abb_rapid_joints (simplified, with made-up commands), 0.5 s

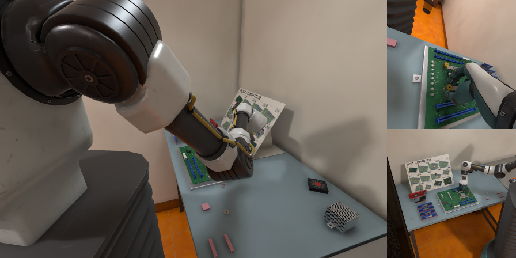R joints 28 26 70 62 -99 -87, 471 -320 55, 1 4 -100, 10 99 4, 20, tips 15 30 124, 24 65 125, 6 65 125, -10 40 66, -21 39 59. Torso joints 424. Base. Camera -192 -312 510, 90 16 -41, 15 -99 -6
MoveAbsJ [27.6,25.7,70.3,62.5,-98.9,-86.6], v10, fine, tool0;
g_MoveTo 20.2;
Set_thumb [14.9,29.5,124.3];
Set_index [24.1,64.9,125.5];
Set_middle [6.3,64.5,125.4];
Set_ring [-9.8,40.0,66.1];
Set_little [-21.5,39.3,59.3];
Set_torso [424.1];
Set_base [0.0,0.0,0.0];

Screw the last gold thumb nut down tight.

MoveAbsJ [27.6,25.7,70.3,62.5,-98.9,-86.4], v10, fine, tool0;
g_MoveTo 10.0;
Set_thumb [14.9,34.5,124.3];
Set_index [24.2,58.9,125.5];
Set_middle [6.3,59.8,125.3];
Set_ring [-9.9,40.0,66.2];
Set_little [-21.1,38.9,58.7];
